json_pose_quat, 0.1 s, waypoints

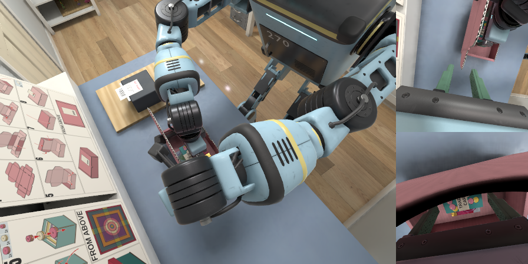R 580 1 46, 0 0 -100, -21 -98 0, 101. L 679 126 210, -9 -25 -96, -98 19 4, 35. Camera 723 239 687, -28 -38 -88, -73 68 -6
{"right": {"position": [0.580, 0.001, 0.046], "rotation": [0.001, 0.994, -0.106, 0.001], "gripper": 0.101}, "left": {"position": [0.679, 0.126, 0.210], "rotation": [0.115, 0.632, -0.763, 0.068], "gripper": 0.035}}

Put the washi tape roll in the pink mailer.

{"right": {"position": [0.567, -0.014, 0.085], "rotation": [0.000, 0.994, -0.106, 0.000]}, "left": {"position": [0.678, 0.126, 0.210], "rotation": [0.116, 0.635, -0.760, 0.069]}}
